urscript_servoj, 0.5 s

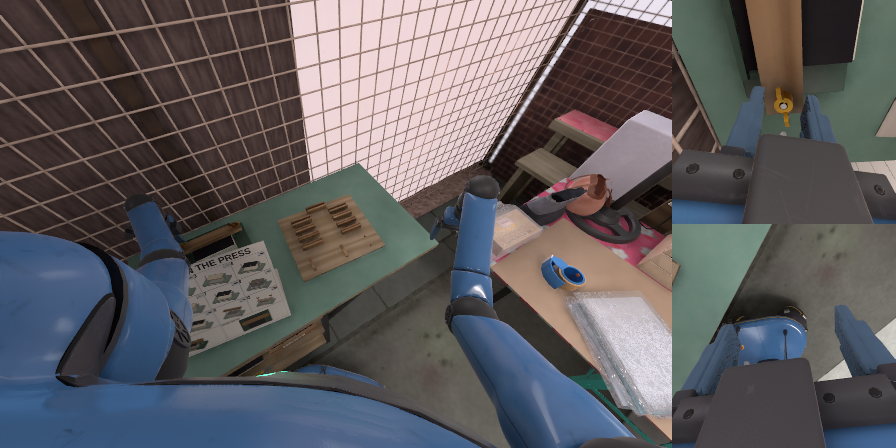R joints 2 33 79 0 -112 -2, 617 -234 202, 0 0 -100, 0 -100 0, 94. L joints 54 43 43 0 -86 -115, 421 691 99, -1 0 -100, -87 -50 1, 38. Torso joints 722. Base. Camera 102 18 879, 57 14 -81, 24 -97 0
servoj([0.0346, 0.5757, 1.3741, -0.0002, -1.9501, -0.0348]) # right
rq_move(0) # right
servoj([0.9466, 0.7456, 0.7439, -0.0056, -1.4950, -1.9988]) # left
rq_move(152) # left
set_torso([0.722])
set_base([0.000, 0.000, 0.0000])

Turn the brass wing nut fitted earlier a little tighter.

servoj([0.9473, 0.7230, 1.0181, -0.0058, -1.7472, -2.0010]) # left
rq_move(65) # left
set_base([0.000, 0.000, -0.0003])
